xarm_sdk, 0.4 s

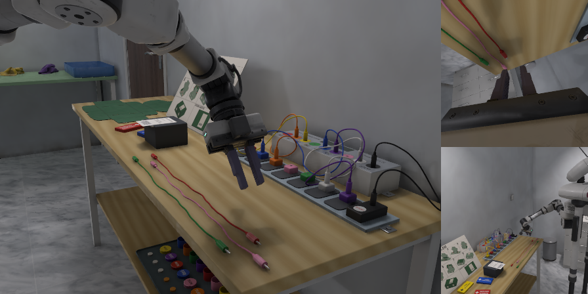R 731 -133 97, 19 -58 -79, 98 16 11, 22. Base. Camera 536 -773 368, 20 93 -30, 98 -21 0
arm.set_servo_cartesian([730.6, -132.9, 97.1, 171.8, 36.8, 94.1])
arm.set_gripper_position(172)
base.move(0.0, 0.0, 0.0)

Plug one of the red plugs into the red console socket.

arm.set_servo_cartesian([703.3, -129.9, 66.1, 180.0, 45.1, 107.0])
base.move(0.2, 0.0, 0.0)
